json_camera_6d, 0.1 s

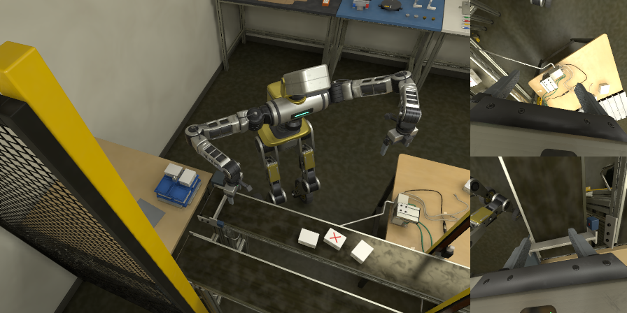R 0 178 1550, 7 59 80, -40 75 -52, 76. L 702 -37 1458, 8 60 80, 94 -32 15, 110. Base. Camera 1456, -8 -60 -80
{"right": {"position": [0.000, 0.178, 1.550], "rotation": [0.913, 0.284, -0.291, -0.401, 0.754, -0.521], "gripper": 0.076}, "left": {"position": [0.702, -0.037, 1.458], "rotation": [-0.344, -0.735, 0.585, 0.936, -0.321, 0.146], "gripper": 0.110}, "base": [0.000, 0.000, 0.000]}

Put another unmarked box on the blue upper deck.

{"right": {"position": [0.045, 0.201, 1.536], "rotation": [0.914, 0.282, -0.293, -0.400, 0.753, -0.523], "gripper": 0.076}, "left": {"position": [0.702, -0.037, 1.458], "rotation": [-0.344, -0.735, 0.584, 0.936, -0.321, 0.147], "gripper": 0.110}, "base": [0.000, 0.000, 0.000]}
